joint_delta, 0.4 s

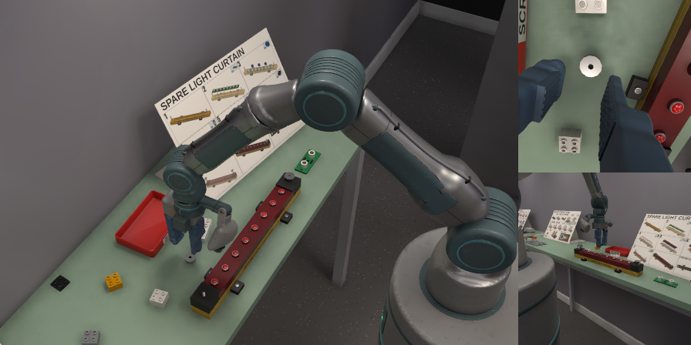R joints -10 43 96 0 41 -75, 609 100 74, 0 0 -100, -100 8 0, 37. Torso joints 245. Base. Camera 75 899 1276, 30 -64 -71, -91 -42 0

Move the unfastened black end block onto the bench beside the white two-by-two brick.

R442436576499490558523 B500500500
